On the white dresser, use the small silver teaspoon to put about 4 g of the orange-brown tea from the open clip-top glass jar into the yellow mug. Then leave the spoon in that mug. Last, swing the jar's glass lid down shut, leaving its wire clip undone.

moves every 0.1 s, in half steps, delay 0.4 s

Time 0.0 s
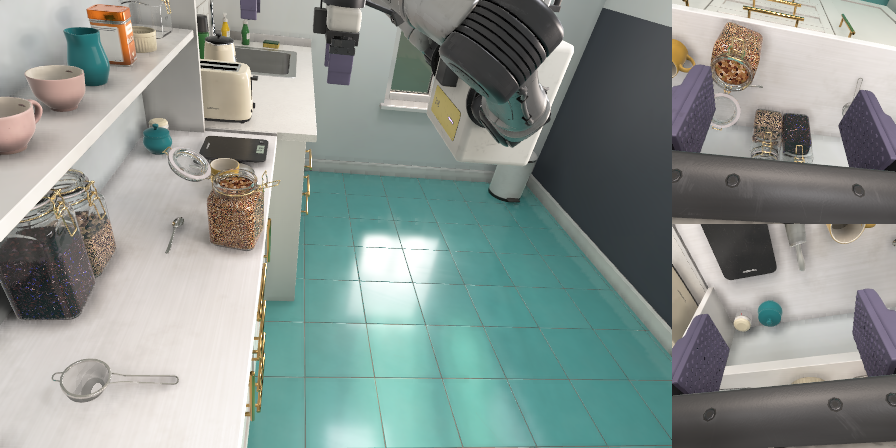C535 R453552550500600500506500400094e515520602 L508554445500600500506500400094e550522376

hold
B500503502
B500512508
B500524517
B500536525
B501547532
B503555538
B505560542
B506563544
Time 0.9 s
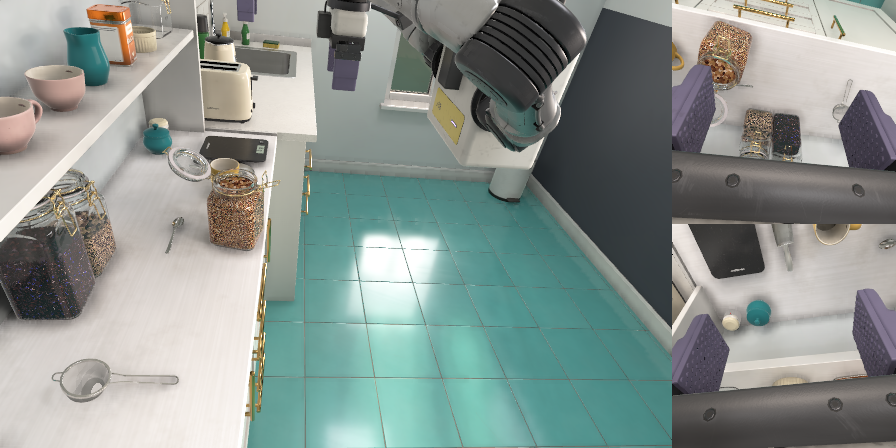C535 R452552534500600500510500401094e511520589 L512554432500600500510500401094e557521365

B508564544
B511562543
B512558541
B512551537
B511542530
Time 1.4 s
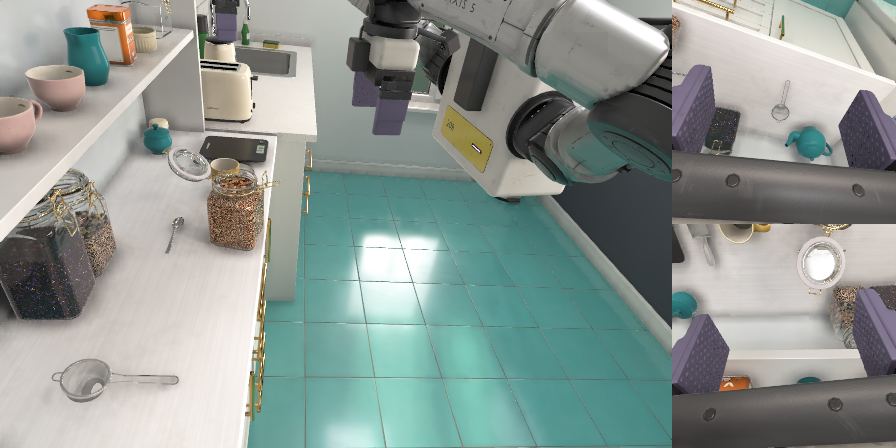C535 R450552477500600500526500403094e500520541 L525554386500600500526500403094e580522327

B510532523
B507521516
B503509507
hold
hold
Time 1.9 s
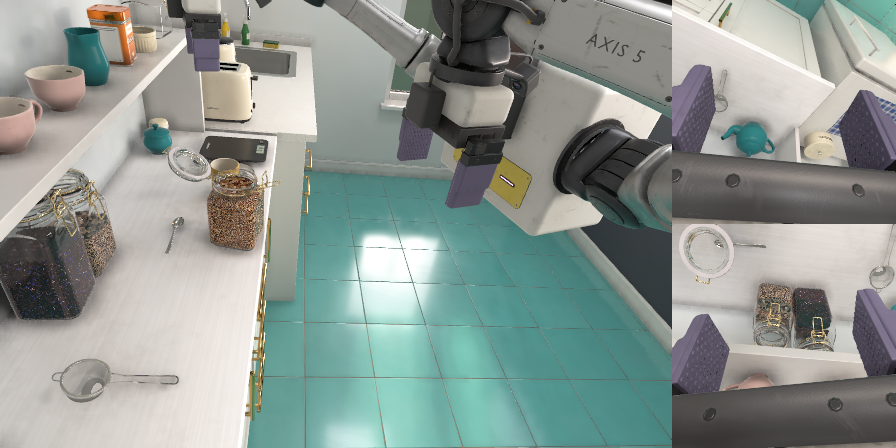C535 R451552431500600500538500407094e492520500 L537554350500600500538500407094e599522298

hold
hold
hold
hold
R487540501500530500496
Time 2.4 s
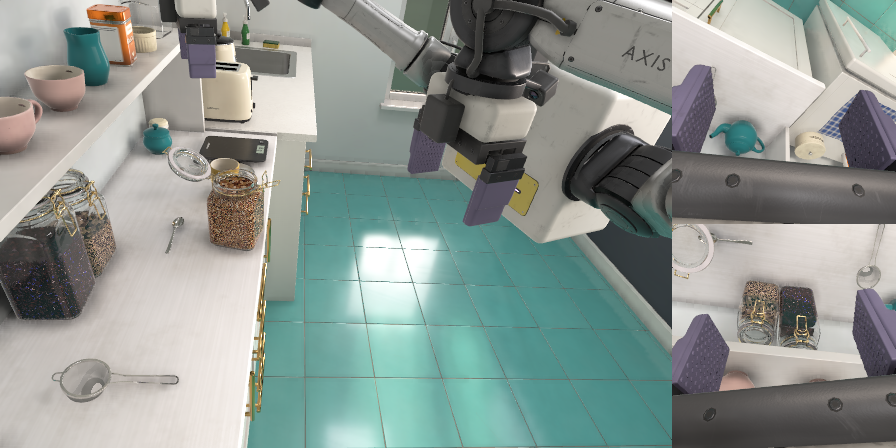C535 R451552427500600500539500408094e492520497 L538554347500600500539500408094e600522296

R472578502500562500493
R466596503500574500500
R467594501500574500500
R467594501500574500494e487528491
R467592501500574500493
R469592502499574502500
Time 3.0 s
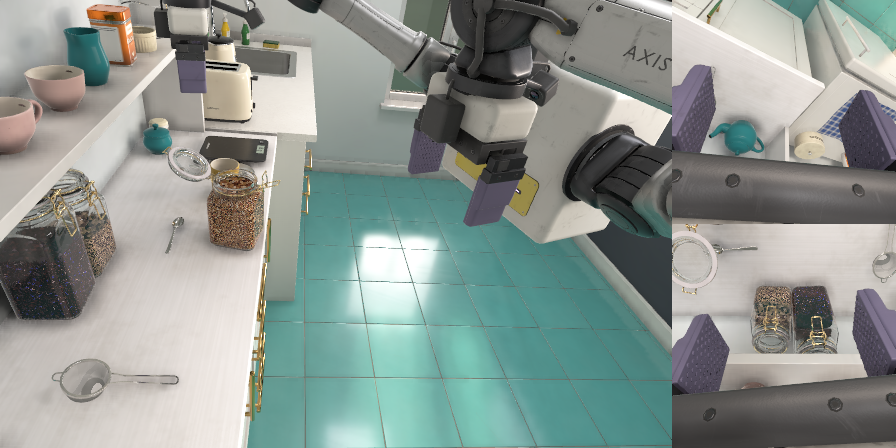C535 R448563427500600500510500401093e489525497 L538554347500600500539500408094e601522296

R467594501499574502496
R467594501500574500500
R467592501500574500496
R469592502500572500500e489540475
R469594502500570500496
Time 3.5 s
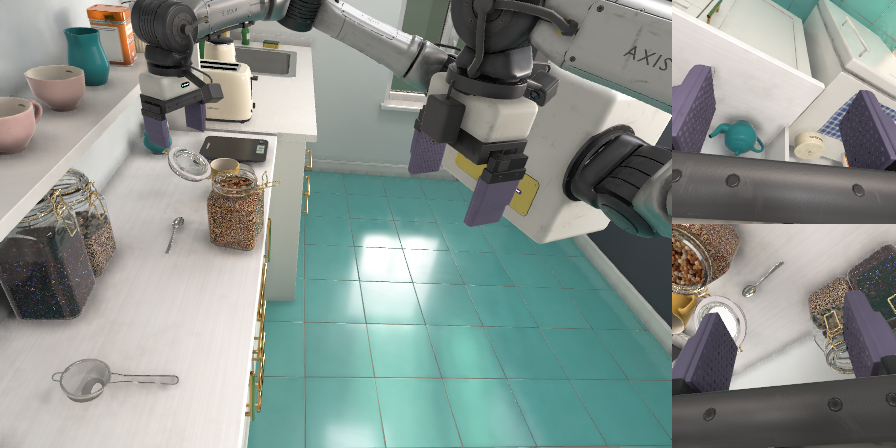C535 R439588428500600500444500417076e485535493 L538554347500600500539500408094e600522296

R473594500499560502500
R480596500500548503494
R487598501502532501500
R493598500500516500493
R497600500
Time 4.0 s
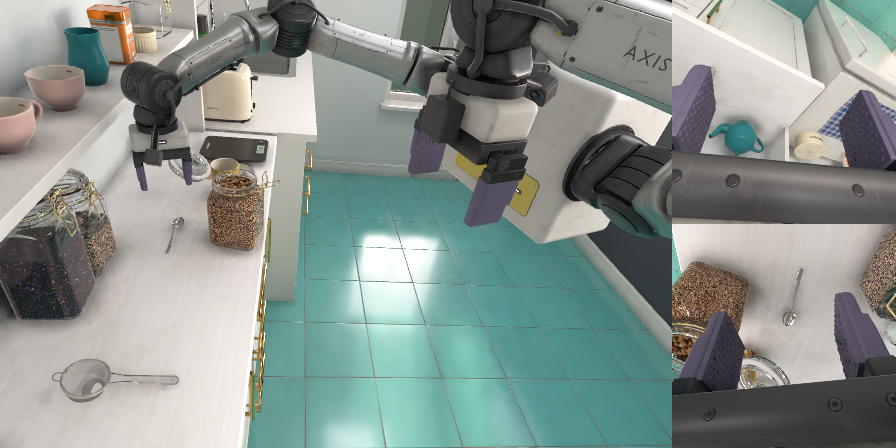C535 R430614428501600500405501470068e482548486 L538554347500600500539500408094e600522296

R500594500499502502500
R500558500
hold
hold
R500498500
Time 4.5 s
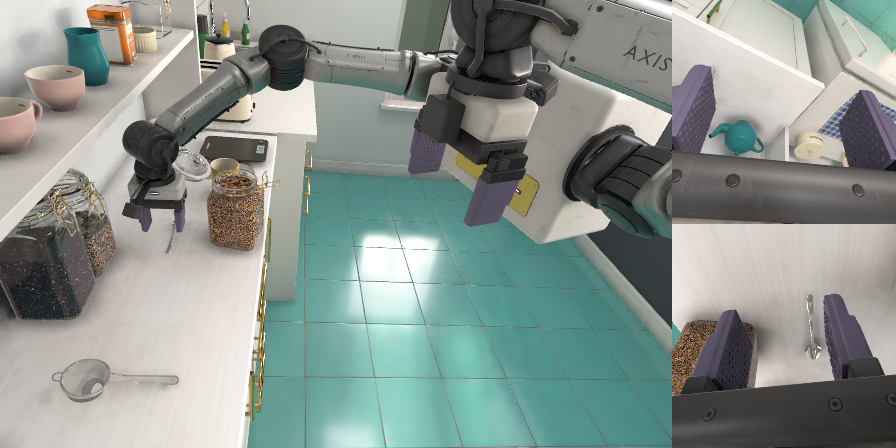C535 R428641428500600500400500490055e481564481 L538554347500600500539500408094e600522296

R499502504503500500492
R491510526514500500500
R484520550526502501484
R480524562532502503500e501528488
R479524564532502503481e501538491
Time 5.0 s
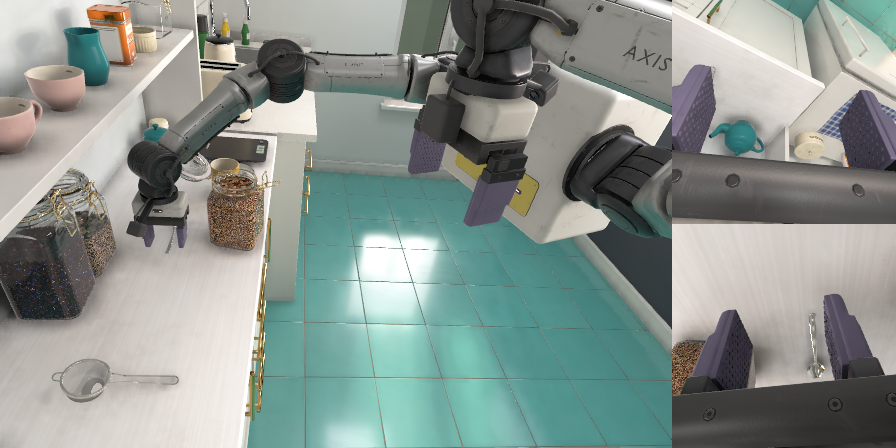C535 R428646428500600500400500491055e481566480 L538554347500600500539500408094e601522296

R480530559530502502500
R483536552525502503500
R488548538516502502500
R491556526507500500500
R496538512
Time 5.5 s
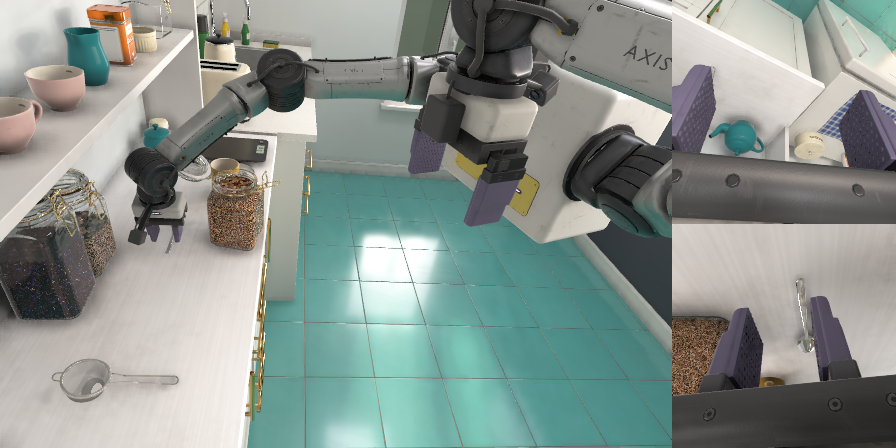C535 R423651442498597524400500492033e481573477 L538554347500600500539500408094e600521296

R498512503
hold
R500500500
hold
R499502502500500500493
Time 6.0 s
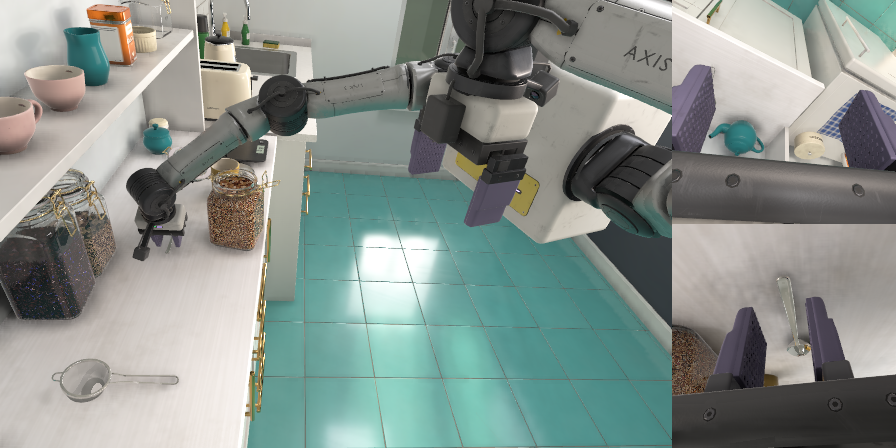C535 R421662450498594534400500493033e483582473 L538554347500600500539500408094e601521296

R498512506500502500500
R499524509500504500500
R500526507
R499520502
R500512500
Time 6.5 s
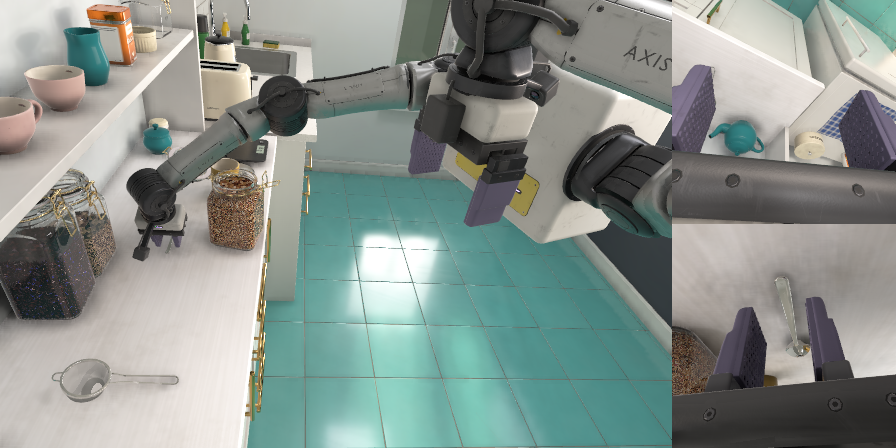C535 R420662450498594534400500493033e483583472 L538554347500600500539500408094e601521296

hold
hold
hold
hold
R503508500500500500494
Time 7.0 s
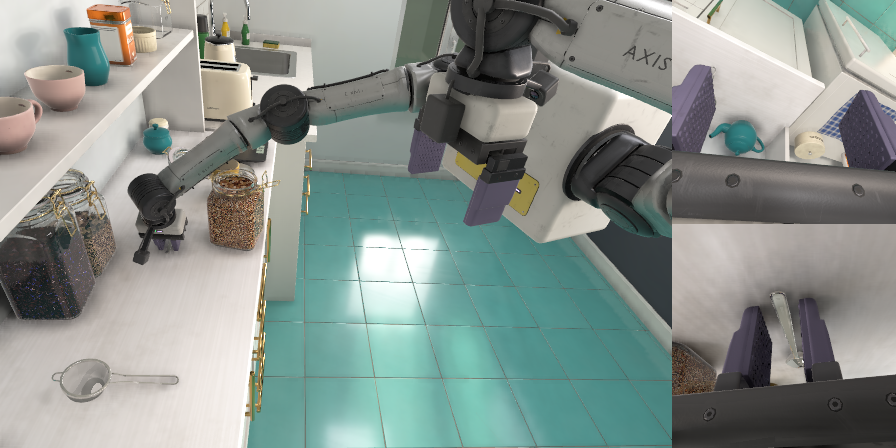C535 R420666451498594534400500495024e484586471 L538554347500600500539500408094e600521296

R503504500500500500476
hold
hold
hold
R502504501
hold
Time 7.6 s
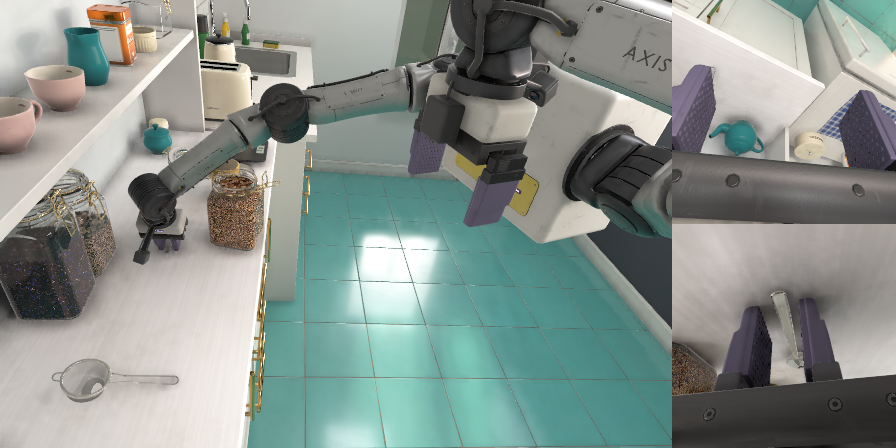C535 R420666451498594534400500495015e484585471 L538554347500600500539500408094e601522296

R503500500
R509478487
R515454472
R520438455
R529438442497500500500
R536438432496500499500
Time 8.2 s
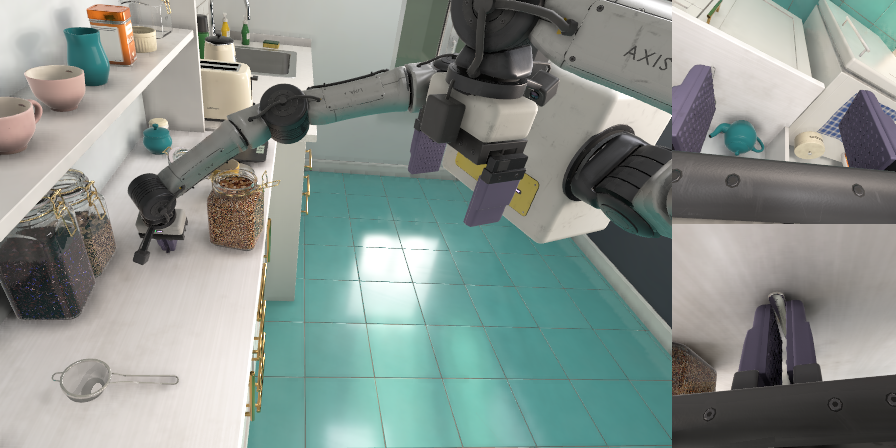C535 R420666451498594534400500495008e484583472 L538554347500600500539500408094e601522296

R537438428494500498500
R538438429494500498500
R543436437493500500500
R549432449491500499500
R552428461488500499500
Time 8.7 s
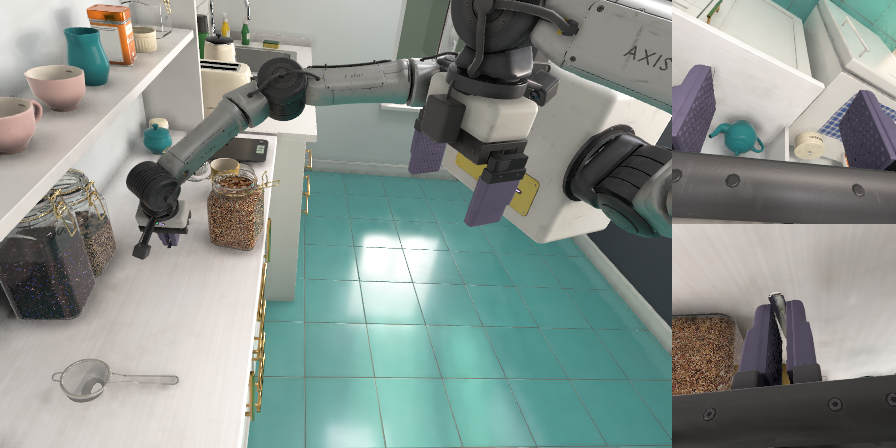C535 R428649436498595532400500495008e482569472 L538554347500600500539500408094e601521296

R559426476487500498500
R563424484485500497500
R565424488485500497500
R565422488484500498500
R566422491484500498500
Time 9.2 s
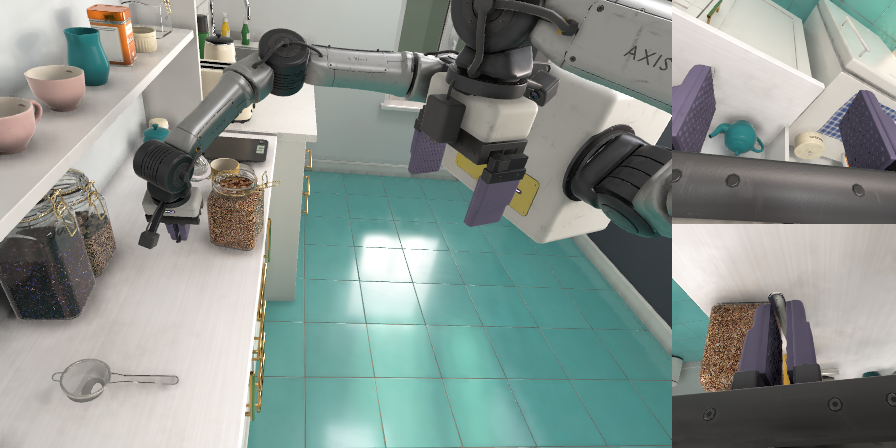C535 R440631422498597523400499494008e481554477 L538554347500600500539500408094e601521296

R560428491487500498500
R538456495492500497500
R514484498
hold
hold
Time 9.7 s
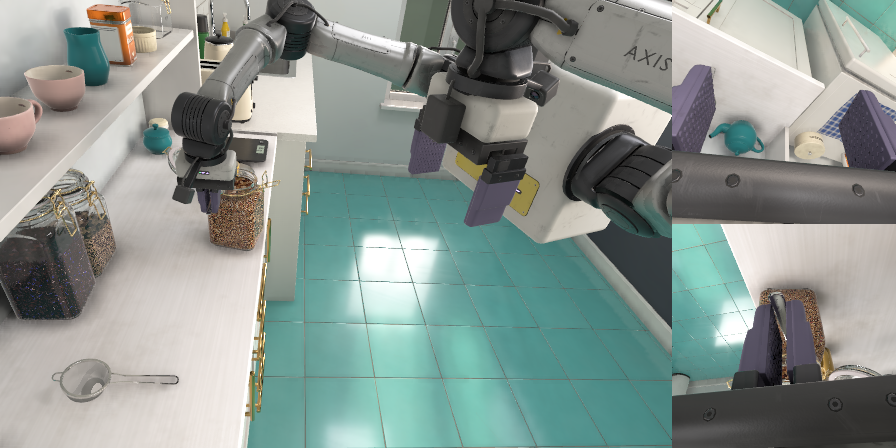C535 R458610418499600509400499494008e483541490 L538554347500600500539500408094e601521296

hold
hold
hold
R499502502
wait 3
R498492520484500501500
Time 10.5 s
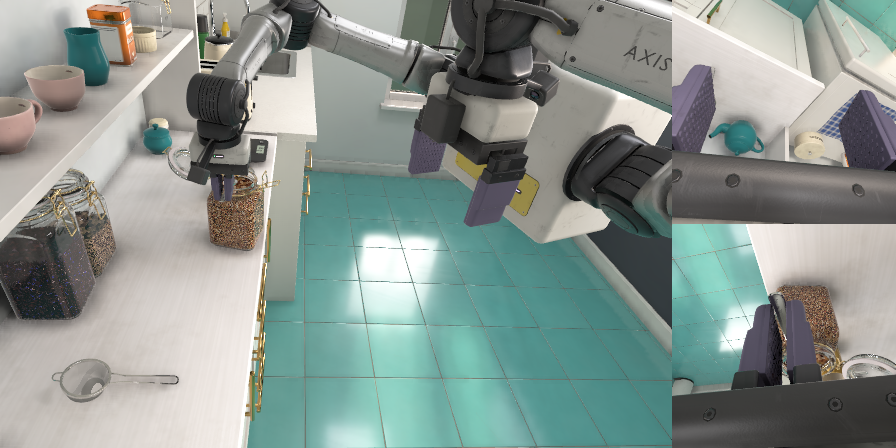C535 R461606418500600507400500494008e484540491 L538554347500600500539500408094e601521296

R496486544468500499500
R495486558462500498500
R495488558461500496500
R496488556461500496500
R494490560464500496500e536528604
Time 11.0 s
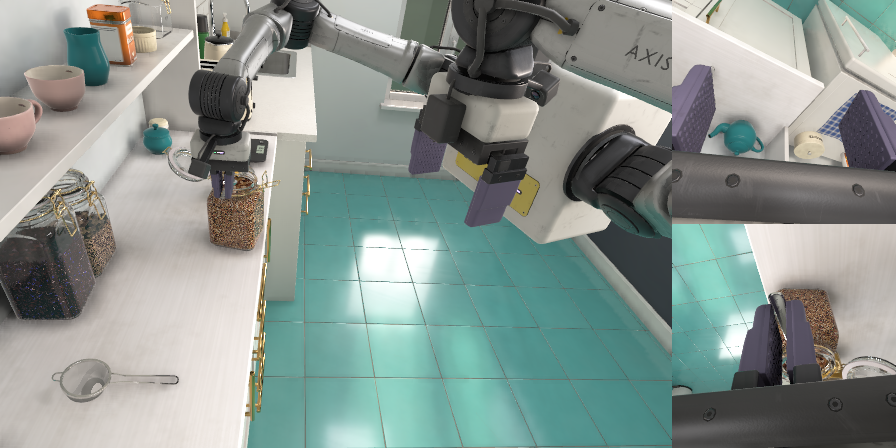C535 R461605423500600496400499494008e484541501 L538554347500600500539500408094e601521296

R494494560465500497500e538532594
R495502555465500497500e540538585
R496520546468500497500e538538571
R498536538472500497500
R497544528480502500500
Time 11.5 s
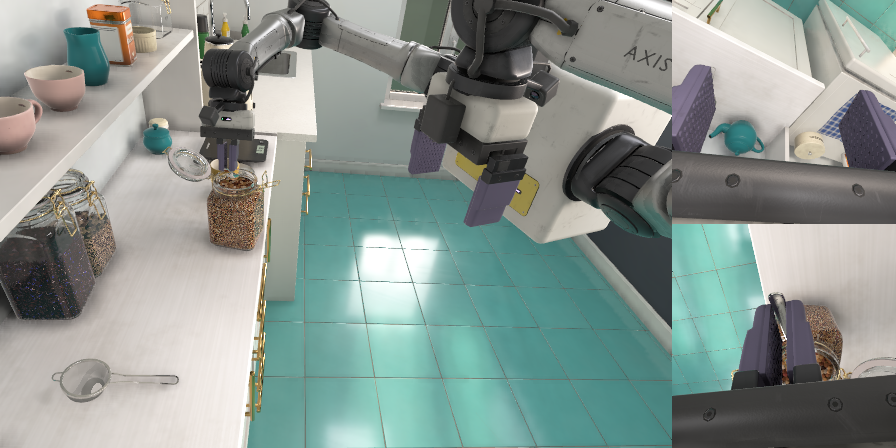C535 R460602438502592461400500494008e493549530 L538554347500600500539500408094e601522296

R498544523487502501500
R499542519496500499500
R500540517503500500500
R498536516510500500500
R500532514514500500500
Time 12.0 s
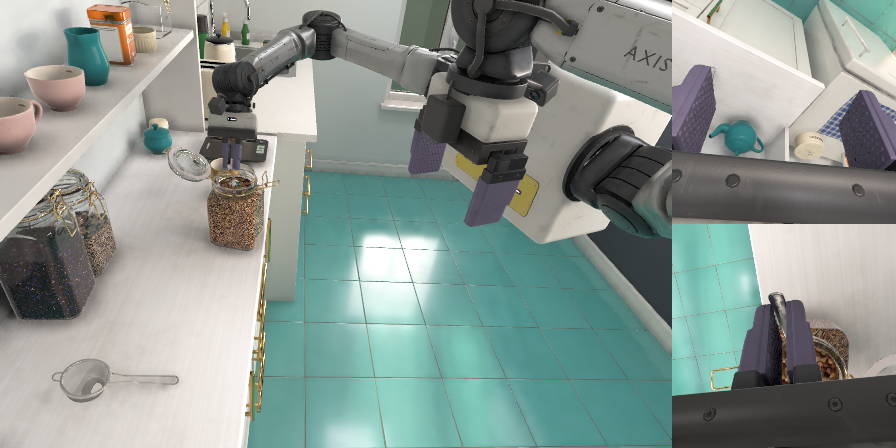C535 R459611448503581442400500495008e500559543 L538554347500600500539500408094e601522296

R499526512520500502500
R499520512526500501500
R497516510529500501500
R499514509530500502500
R500506500530500502500
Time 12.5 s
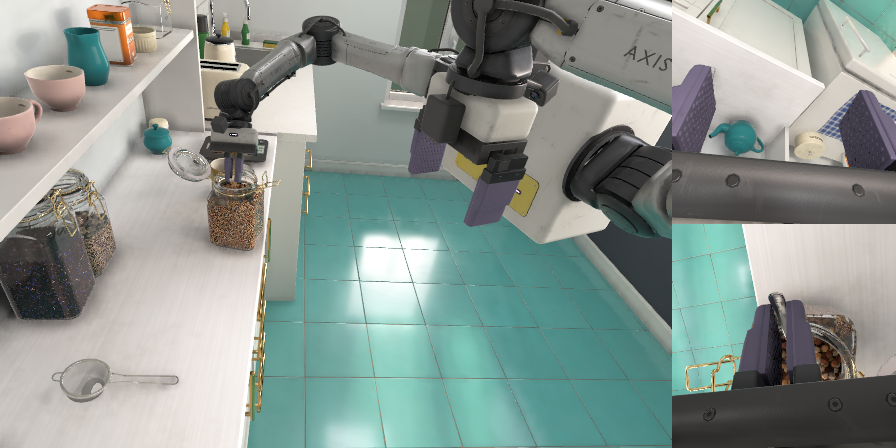C535 R459620452502587450400500495008e500561543 L538554347500600500539500408094e601522296

R501500491530500502500e476470458
R502496484529500501500
R501494481529500501500
R500494480528500503500
R501494478528500503500
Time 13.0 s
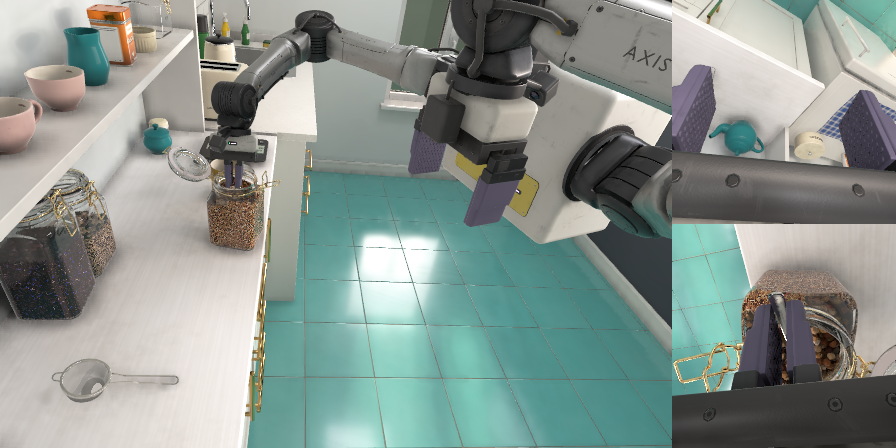C535 R459623453501597475400500495008e495556534 L538554347500600500539500408094e600522296

R501500481530500502500
R502504487533500502500
R501506491533500502500
R500506493533500502500
R500500493533500502500
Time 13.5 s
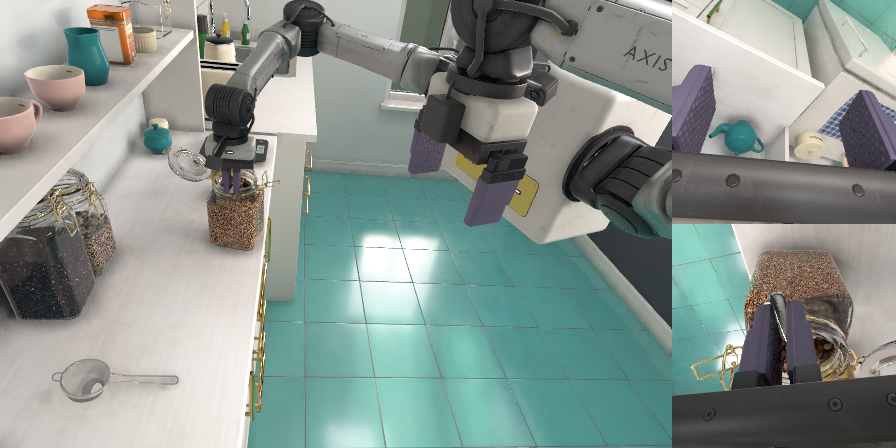C535 R459622448499600502400500495008e488550519 L538554347500600500539500408094e601522296

R501490491532500503500
R499482494530500502500
R499480502529498501500
R495486521522496501500
R491492540512494501500e503488512
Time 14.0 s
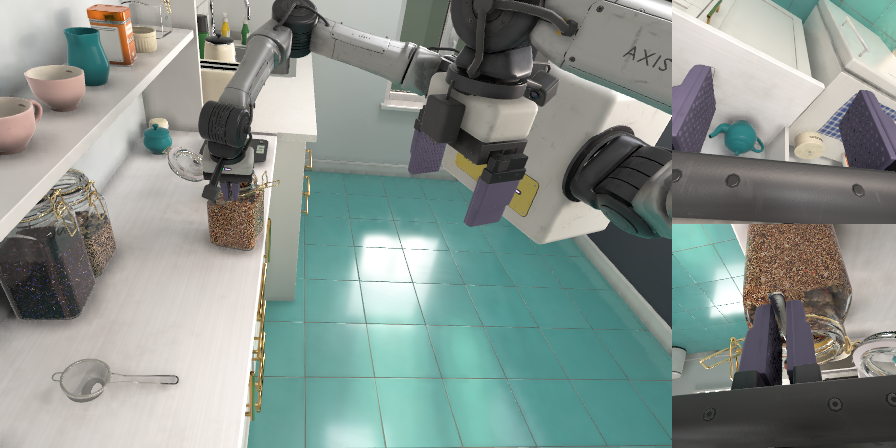C535 R459622446498594533400499495008e484547502 L538554347500600500539500408094e601522296

R486498561504492501500e509488543
R483500572500490500500e511496560
R484502574498488499500e514516577
R484502574500488500500e517520579
R484502574500490500500
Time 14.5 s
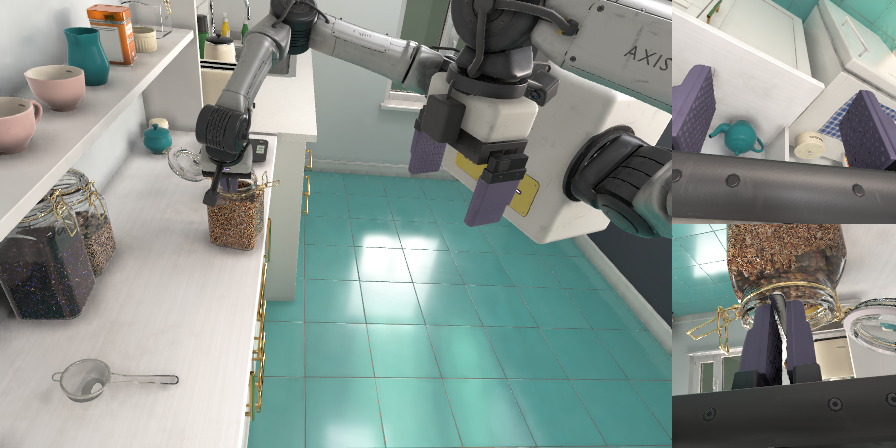C535 R457619453495588547400500490008e484543501 L538554347500600500539500408094e601521296

R482500573498490499500
R484502574498488499500
R484502574500490500500e529524573
R484504574500490500500
R485510568500490500500
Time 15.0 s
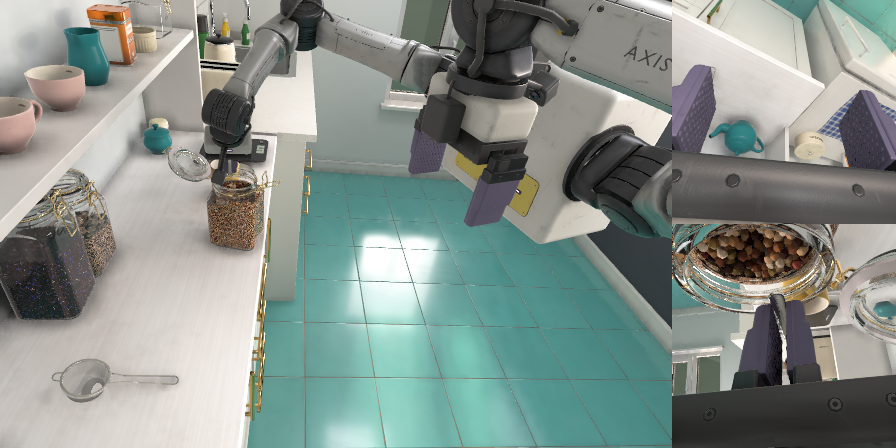C535 R452619474491589546402500480008e489546521 L538554347500600500539500408094e601522296

R489528546499492502500
R494546523
R499536509
R499514502e500512503
hold
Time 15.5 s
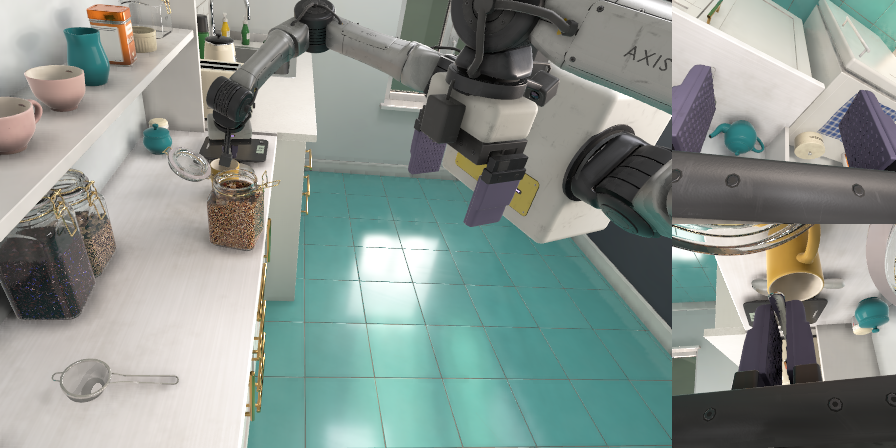C535 R449622492487589544404500471008e496552536 L538554347500600500539500408094e601522296

R500500500
hold
hold
hold
R500498500
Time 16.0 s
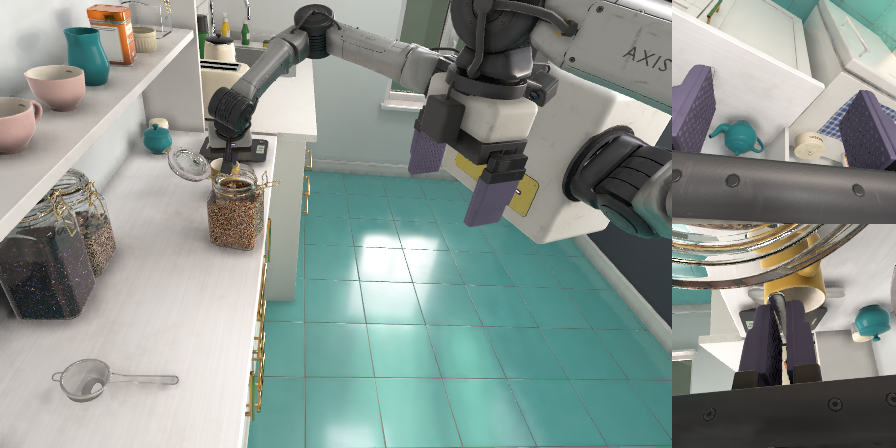C535 R448627493486589543404500471008e496555536 L538554347500600500539500408094e601522296

hold
hold
hold
R501500498486500495500
R501500496473500490500
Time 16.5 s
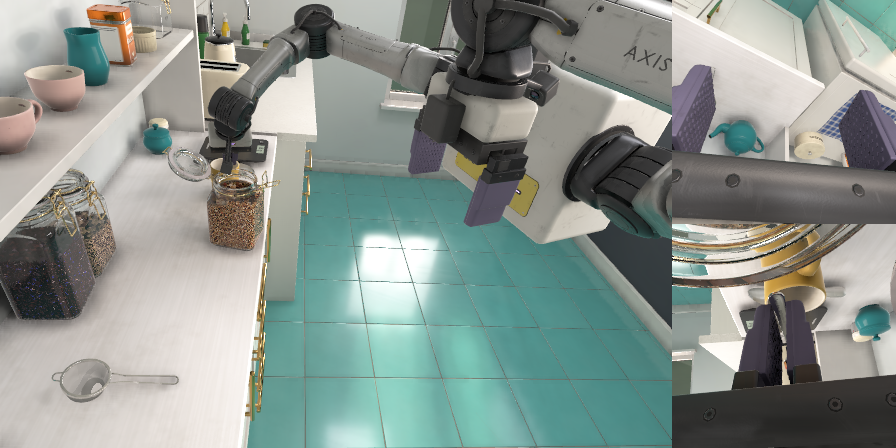C535 R448627493486589543404500471008e496555536 L538554347500600500539500408094e601522296

R500498497465500490500
R500498497464500489500
R500500500464500489500
R498500503465500490500
R498500506467500488500
R498500506467498488500
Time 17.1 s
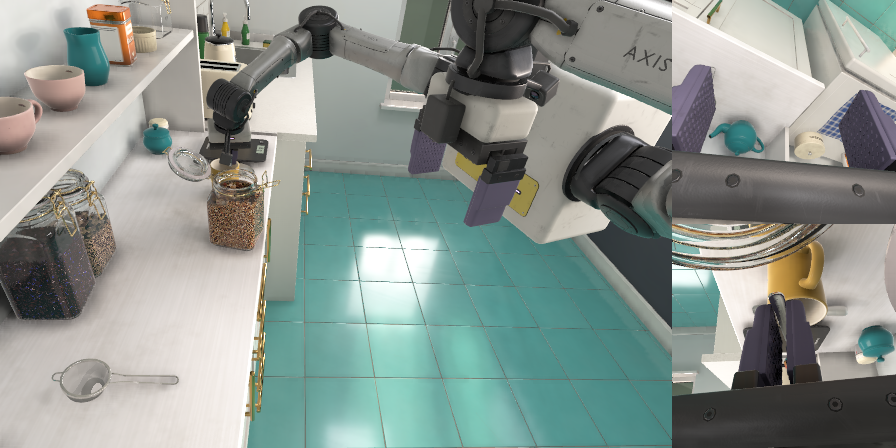C535 R448626492492597525404500471008e500556543 L538554347500600500539500408094e601522296

R496500509467498488500
R496500512467500488500
R496498512465502490500
R497498515467500491500
R494498515467500491500
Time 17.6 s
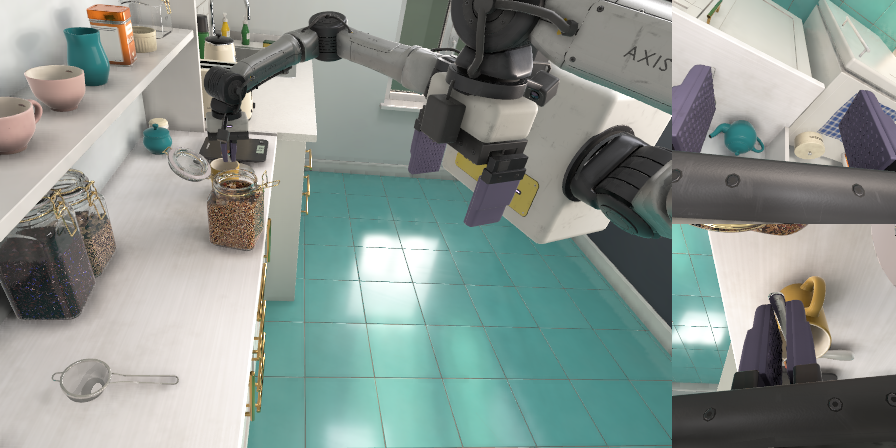C535 R448626493503600493405500470008e506560550 L538554347500600500539500408094e601522296

R494498518467500488500
R494498518467500488500
R493498520465500490500
R494494523465500490500e499506502
R493488524467500488500
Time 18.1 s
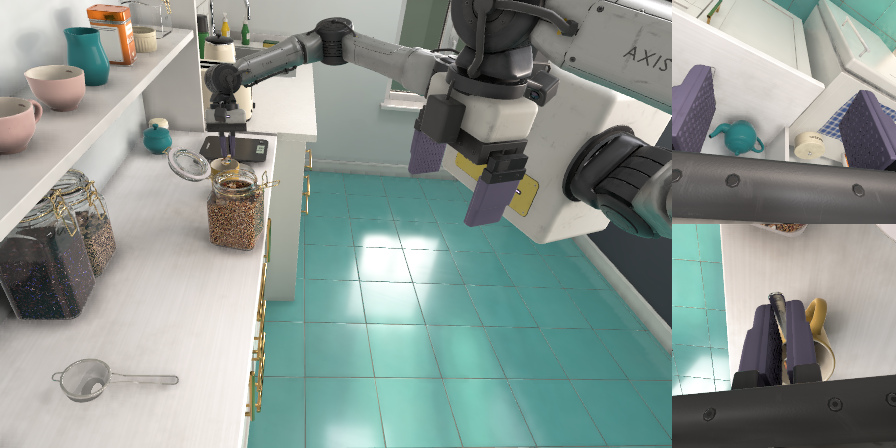C535 R447626497512592462405500470008e510564554 L538554347500600500539500408094e601522296

R491484526467500488500
R491488526467500488500
R493490527467500488500
R493490524470500491500
R494494515479500495500
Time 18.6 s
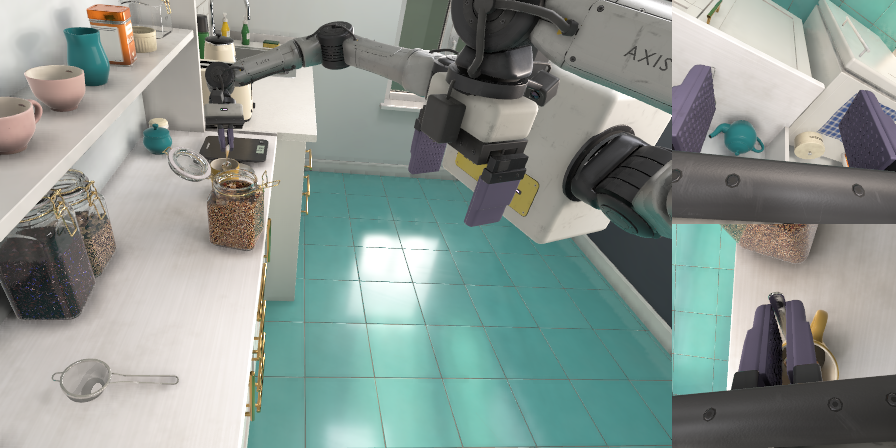C535 R445624503521573435405500470008e510566554 L538554347500600500539500408094e601522296

R498498503496500499500
R505492486515500503500
R509484474529500508500
R511480468533500512500
R511478468532500511500
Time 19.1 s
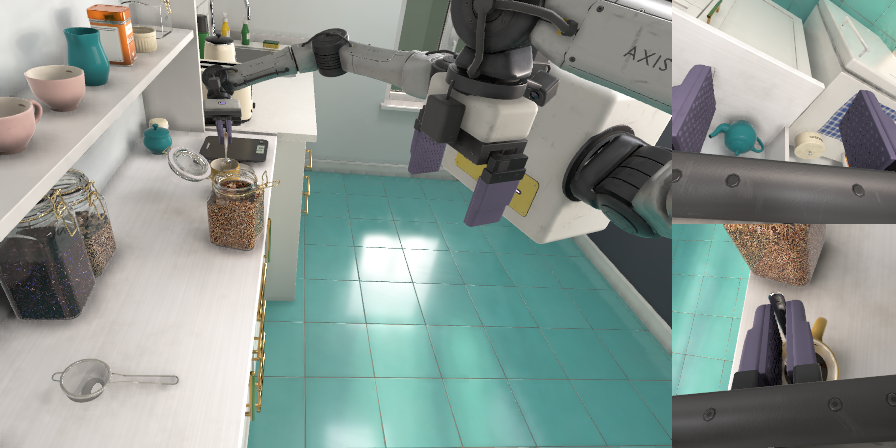C535 R443622509525553419405500470008e508570552 L538554347500600500539500408094e601522296

R507462473530500509500
R506442477526500509500
R506424477520500507500
R509420474517502504500
R510434455515506503500e495474494
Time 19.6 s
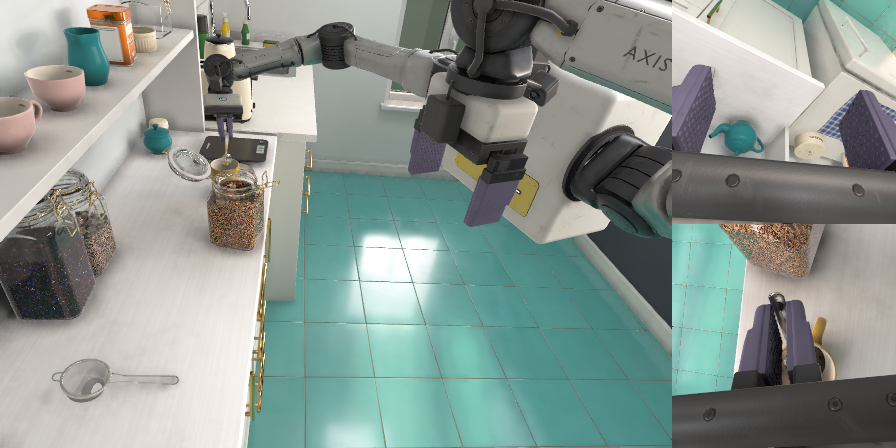C535 R445617502520574436405500470008e512564556 L538554347500600500539500408094e601522296

R514454436510510503500e488478489
R518472417506512502500e484480484
R519484405504514501500
R519486401504516501500
R519488401504518501500
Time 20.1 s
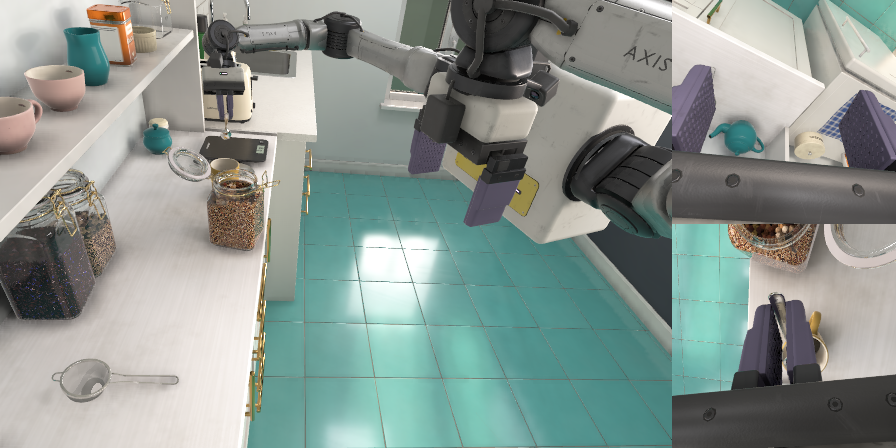C535 R447599492514585449404500473008e512558555 L538554347500600500539500408094e600521296

R521490402504518501500
R520492406503514500500
R521506416502510501500e469482458
R521524426e474488464
R522536435500502500500
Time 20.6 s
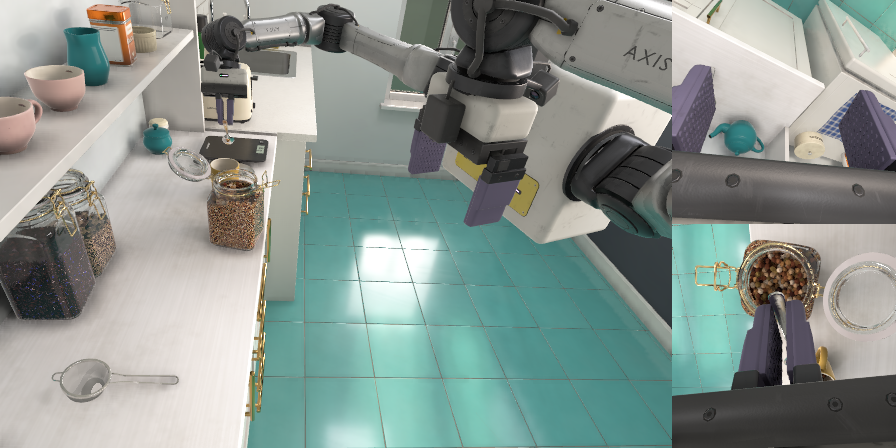C535 R453594467506588452401500488008e504553547 L538554347500600500539500408094e601522296

R521538444
R513524465
hold
hold
hold
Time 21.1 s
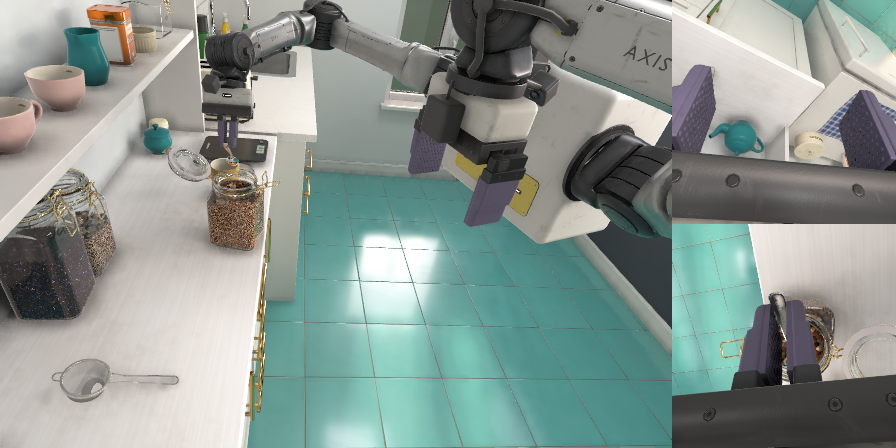C535 R458599446503588453400500494008e497551537 L538554347500600500539500408094e600522296

R499520512490500500500
R498540523480500500500
R499548529480500498500
R497544525484500498500
R496542519494500501500
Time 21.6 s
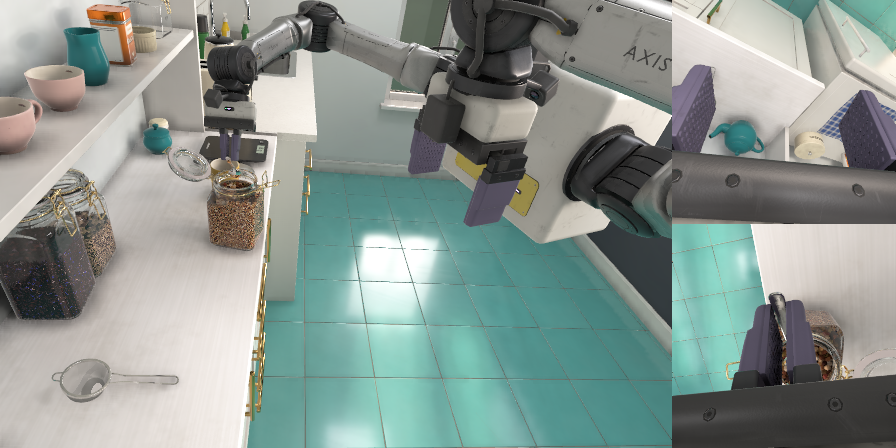C535 R459601443503588452400500494008e497553537 L538554347500600500539500408094e601522296

R500542517504500501500
R500538514510500500500
R498532513514500500500e493496490
R498526513520500502500e490484486
R499520512526500501500e487482481
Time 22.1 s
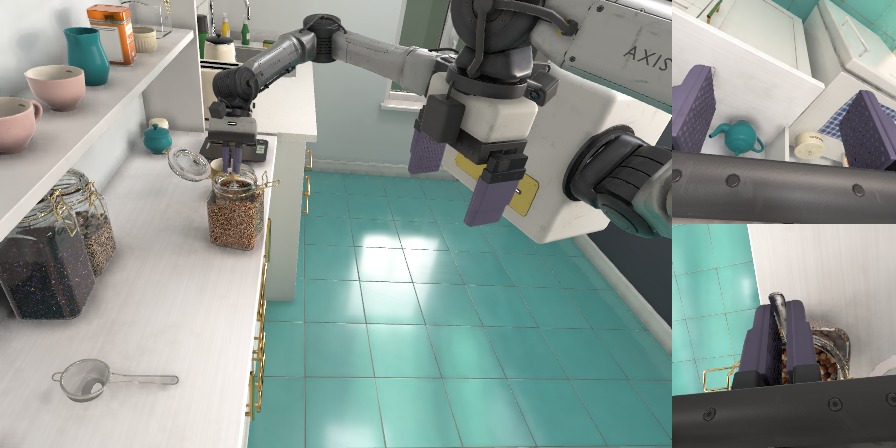C535 R459614449503581442400500494008e501561543 L538554347500600500539500408094e601522296

R499516512529500501500e485484477
R499514509530500502500e483484473
R499508502530500502500
R501500491529500504500
R502496484528500503500
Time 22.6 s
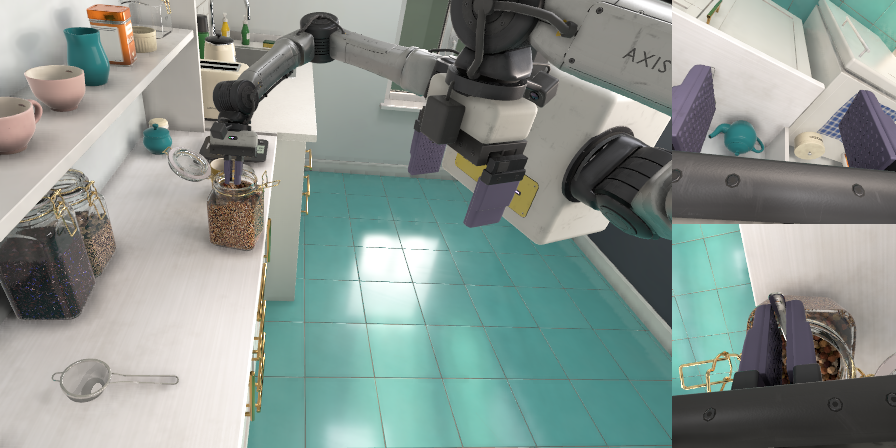C535 R459621453503590457400500494008e498558539 L538554347500600500539500408094e601522296

R501494481529500501500
R501494481529500501500
R501494481528500503500
R503500482530500502500
R500504486532500503500
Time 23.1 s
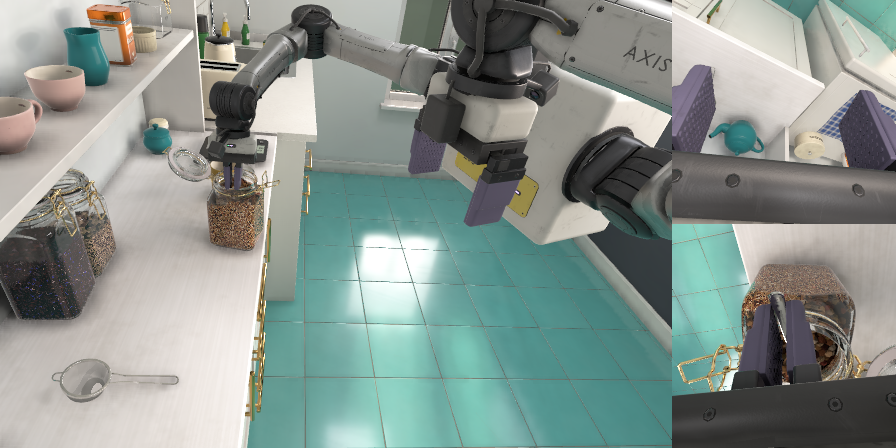C535 R459622451501599483400500494008e491553528 L538554347500600500539500408094e601522296

R500506490533500502500
R500504493533500502500
R501498491533500502500
R501490491532500503500
R499484494530500502500
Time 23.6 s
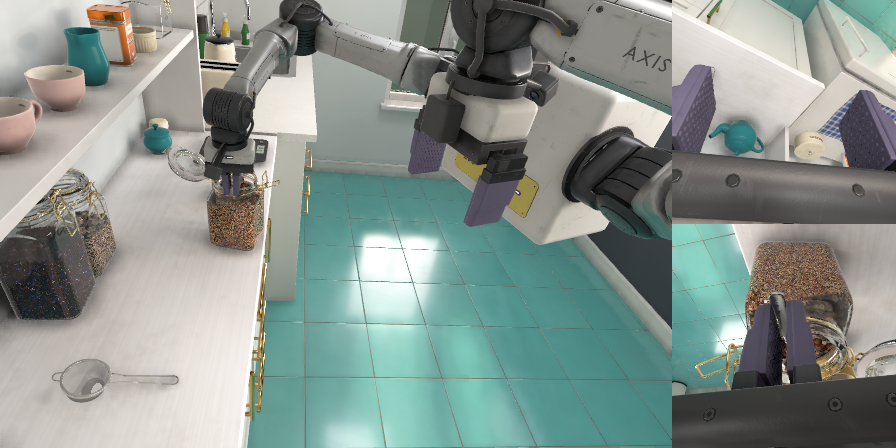C535 R459622447499599512400499494008e486548512 L538554347500600500539500408094e601522296

R498482503529498501500
R495486521522496501500e500484483
R490492542512494501500e504486515
R486498561504492501500e507494545
R484502570500490500500e509510566
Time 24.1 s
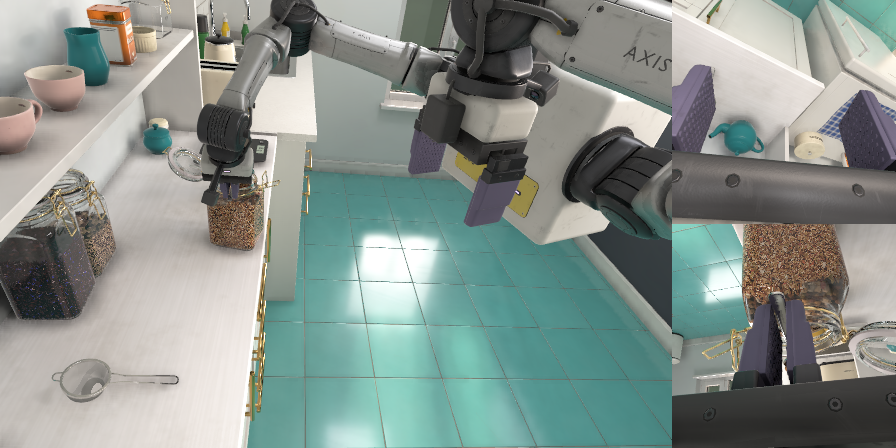C535 R459620445497591541400500494008e483545497 L538554347500600500539500408094e601522296

R484502574498490499500e513520578
R484502574498488499500
R482502573500488500500
R482500573500490500500
R482502573498490499500e524520569
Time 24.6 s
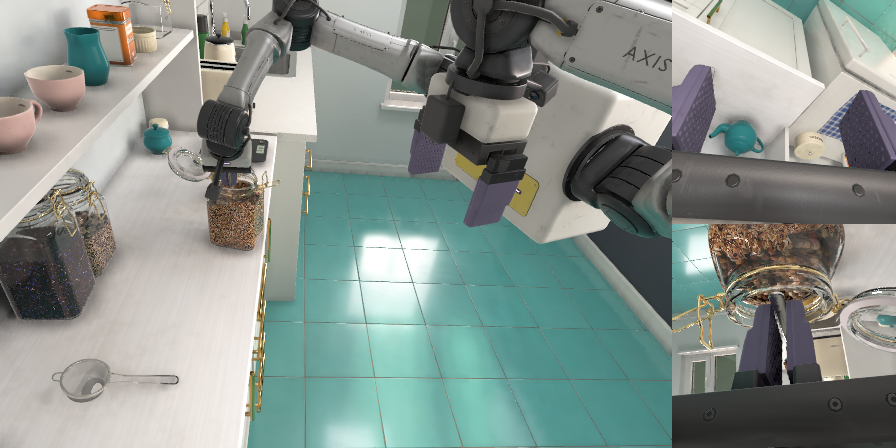C535 R456619459494588547401500487008e485545509 L538554347500600500539500408094e601522296

R484502574497490500500e528526571
R484504574499490502500
R483508569500490500500
R488530548500492500500e516530533
R494548525e506536516
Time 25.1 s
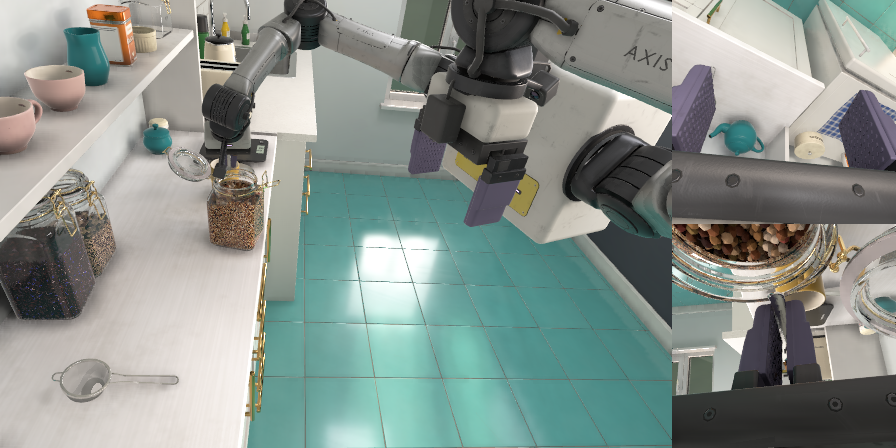C535 R451619479490589545403500477008e492549528 L538554347500600500539500408094e601521296

R500536507e501522506
hold
hold
R500500500
hold
